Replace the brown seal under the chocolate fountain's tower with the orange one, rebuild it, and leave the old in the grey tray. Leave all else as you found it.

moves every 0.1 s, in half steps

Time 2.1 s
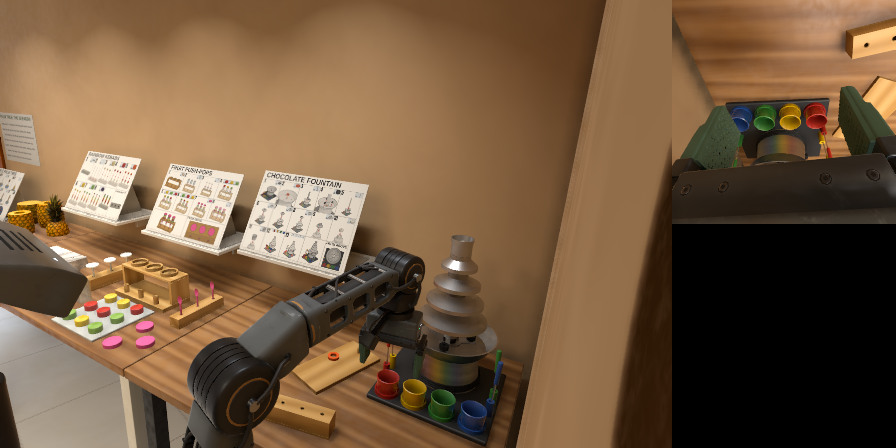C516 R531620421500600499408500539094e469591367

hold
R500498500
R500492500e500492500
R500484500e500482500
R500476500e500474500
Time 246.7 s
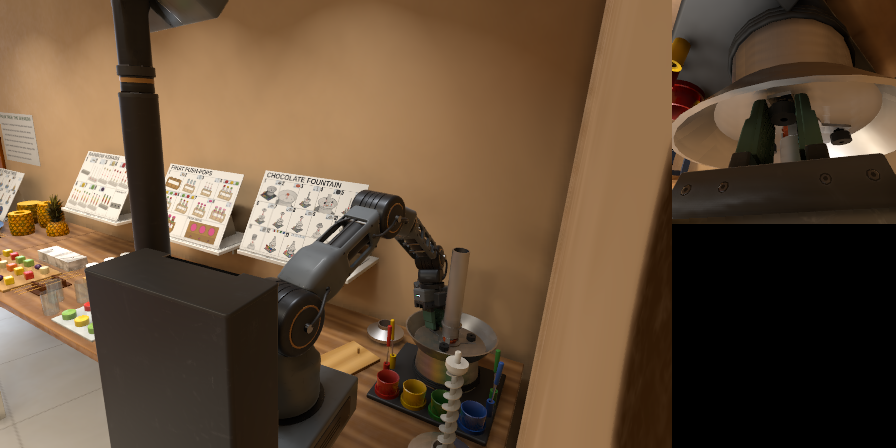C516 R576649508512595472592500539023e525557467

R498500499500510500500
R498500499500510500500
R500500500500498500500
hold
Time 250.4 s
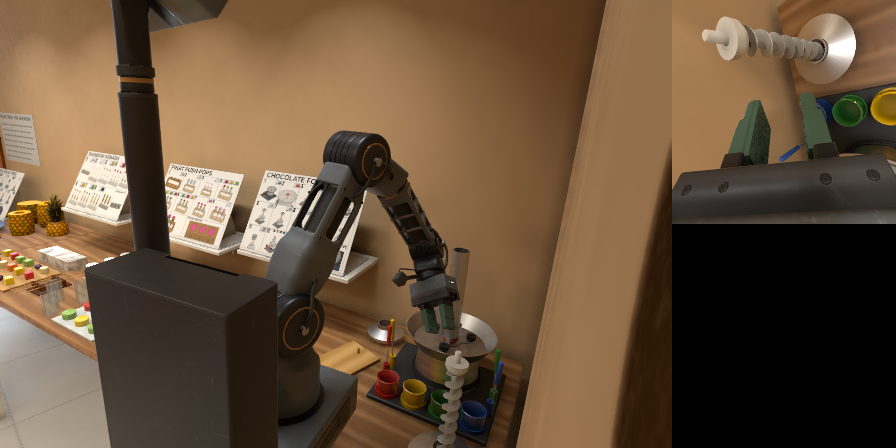C516 R561616447509572431432555548032e510523439

R505468438474456538500
R503468437475456536500
R501468441475456536500
R503468444474456538500
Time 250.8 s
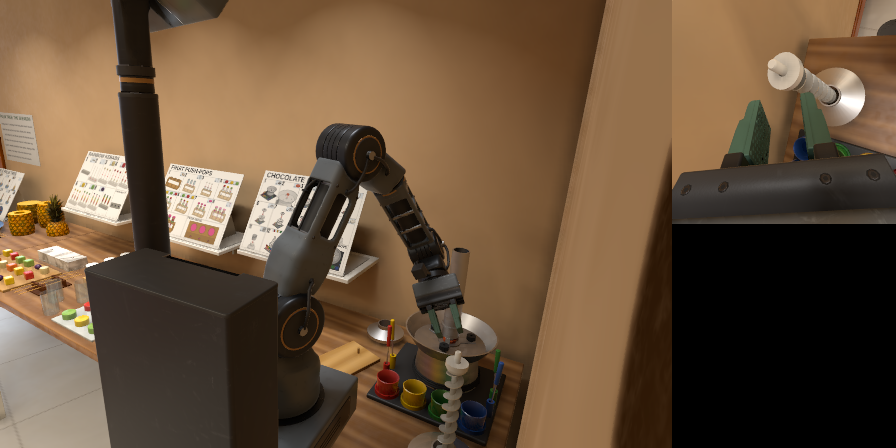C516 R562609432516560422407536508032e507519433

R505470449474458538500
R504472453475458536500
R502478463476462532500
R502490475481470525500
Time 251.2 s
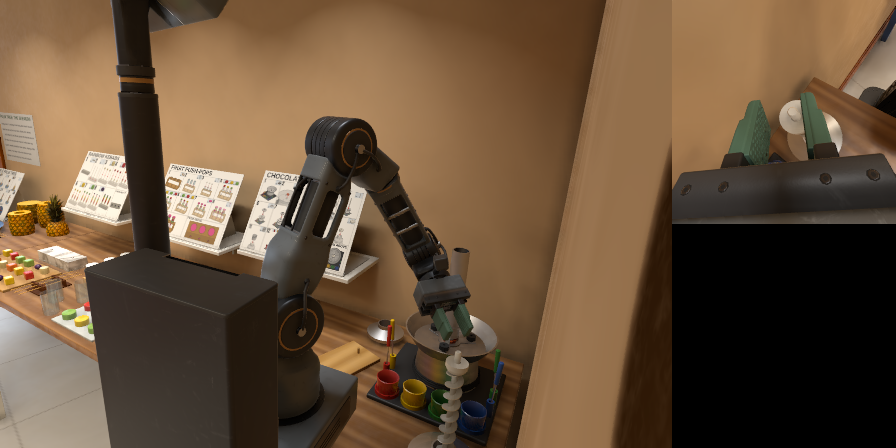C516 R563603422526551418404509475032e502517428

R505510480488482517500
R506524483495492509500
R504520489
R501508496500498500500
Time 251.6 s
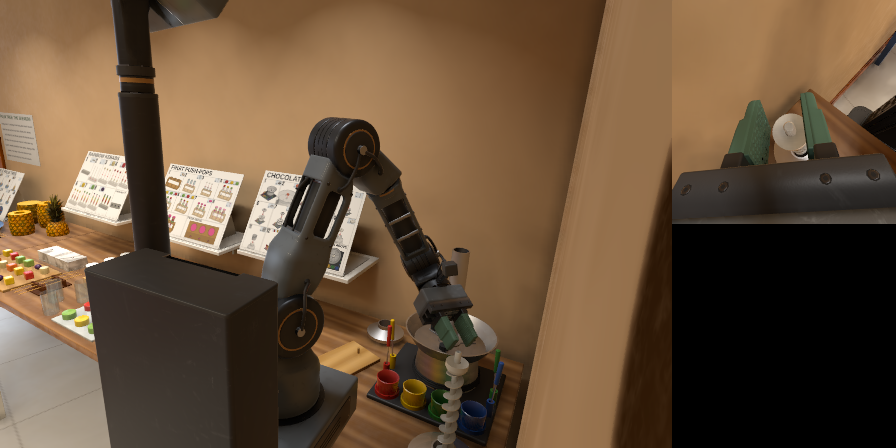C516 R564606419529549418406499466032e504517428

hold
hold
R500510500
R501518498
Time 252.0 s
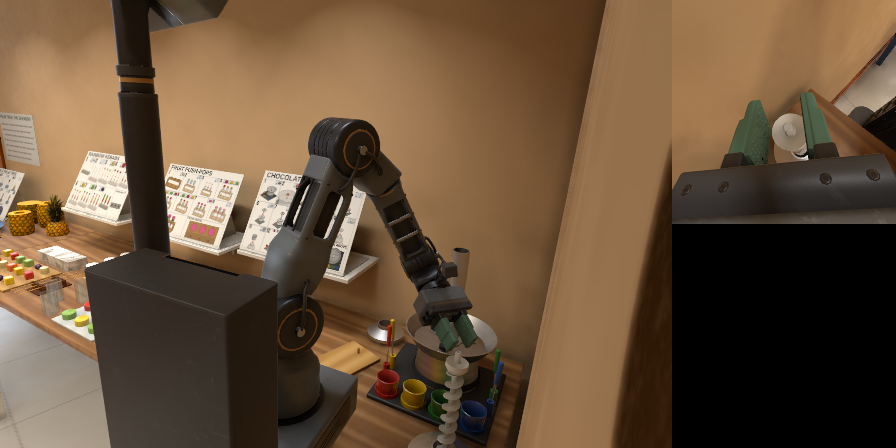C516 R564607419530549418406499466032e505517429

R501520498
R500518500
hold
R500504500
